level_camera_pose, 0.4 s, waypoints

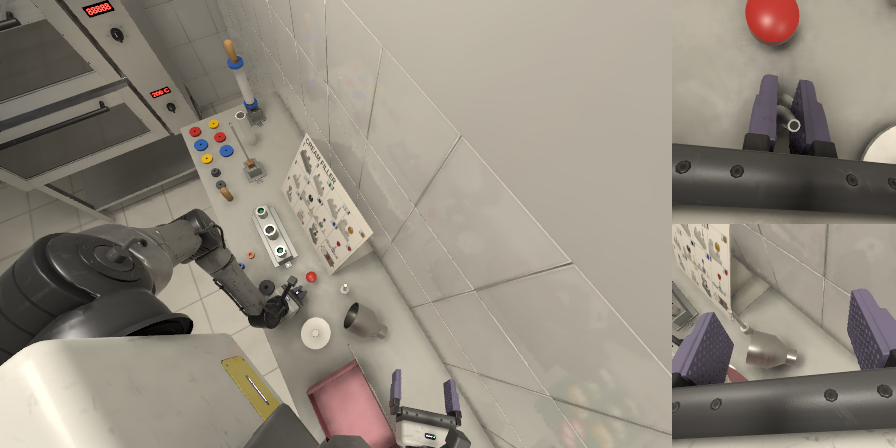R 174 616 -101, 16 35 92, 98 0 -18, 94. L -127 972 117, 49 74 47, 69 0 -72, 14. Base. Head 45 69. Camera 1010, 0 93 36, 100 0 0
R543654225516535592598500482094 L468743279549574547569500428014 B500500500 E500500

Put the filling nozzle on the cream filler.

L468741279548574547570500428000 E499500
